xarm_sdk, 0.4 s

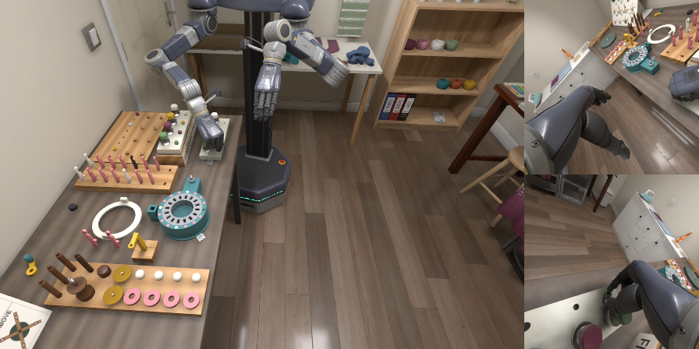R 582 24 893, 0 0 -100, 54 84 0, 3, tips 16 34 125, 16 59 126, 6 45 63, -10 43 56, -22 41 51. L 560 205 1097, 0 0 -100, -100 0 0, 96, tips 15 12 123, 21 -106 124, 4 -106 125, -13 -107 122, -28 -104 102. Base. Camera 1361 421 1629, -67 -18 -72, -27 96 1
right.set_servo_cartesian([582.0, 24.2, 893.5, -180.0, 0.0, 147.3])
right.set_gripper_position(28)
right.move_thumb(16.4, 34.0, 124.8)
right.move_index(15.6, 58.8, 126.2)
right.move_middle(6.3, 45.5, 62.7)
right.move_ring(-10.0, 42.7, 55.7)
right.move_little(-21.7, 41.3, 50.9)
left.set_servo_cartesian([559.5, 204.6, 1096.8, 179.9, 0.0, -90.0])
left.set_gripper_position(850)
left.move_thumb(15.1, 12.0, 123.1)
left.move_index(21.1, -105.7, 124.2)
left.move_middle(4.0, -106.2, 125.3)
left.move_ring(-12.5, -106.9, 121.5)
left.move_little(-28.1, -104.4, 102.2)
base.move(0.0, 0.0, 0.0)

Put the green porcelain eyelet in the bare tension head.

right.set_servo_cartesian([582.3, 24.0, 891.5, -179.9, 0.0, 147.2])
right.set_gripper_position(0)
right.move_thumb(17.4, 47.0, 120.8)
right.move_index(17.6, 45.6, 121.9)
right.move_ring(-10.1, 43.0, 55.5)
right.move_little(-21.2, 41.3, 50.9)
left.set_servo_cartesian([559.4, 204.4, 1097.0, 179.9, 0.0, -90.0])
base.move(-0.1, 0.0, 0.0)
